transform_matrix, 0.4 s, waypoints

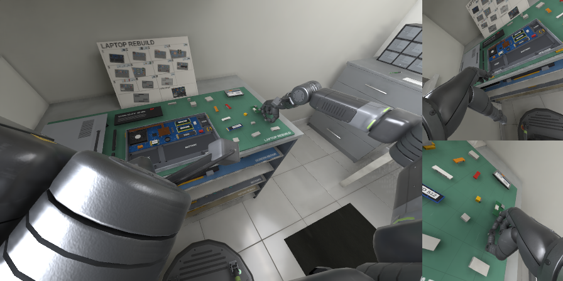R 611 -403 12, -1 1 -100, 98 18 0, 6, tips 18 32 106, 18 61 108, 7 44 66, -10 40 59, -21 40 53. L 259 61 171, 0 0 -100, -90 -43 0, 96, tips 15 12 123, 21 -106 124, 4 -106 125, -13 -107 122, -28 -104 102. Base. Head -11 41. Camera 135 -19 457, 65 -15 -75, -20 -98 2
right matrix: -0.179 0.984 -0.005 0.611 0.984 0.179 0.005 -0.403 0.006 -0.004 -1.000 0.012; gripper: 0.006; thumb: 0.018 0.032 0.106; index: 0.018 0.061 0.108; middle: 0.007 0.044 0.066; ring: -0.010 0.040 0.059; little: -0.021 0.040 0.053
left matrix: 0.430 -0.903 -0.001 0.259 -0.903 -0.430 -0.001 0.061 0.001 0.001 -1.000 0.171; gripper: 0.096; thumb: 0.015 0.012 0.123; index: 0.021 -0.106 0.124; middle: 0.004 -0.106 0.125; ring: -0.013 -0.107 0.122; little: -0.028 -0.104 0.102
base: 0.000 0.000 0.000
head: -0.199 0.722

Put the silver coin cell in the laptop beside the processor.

right matrix: -0.309 0.951 -0.002 0.606 0.951 0.309 0.002 -0.363 0.002 -0.001 -1.000 0.043; gripper: 0.003; thumb: 0.017 0.034 0.105; index: 0.018 0.058 0.106; middle: 0.007 0.044 0.064; ring: -0.010 0.041 0.058; little: -0.021 0.041 0.052
left matrix: 0.430 -0.903 -0.001 0.259 -0.903 -0.430 -0.003 0.061 0.002 0.003 -1.000 0.171
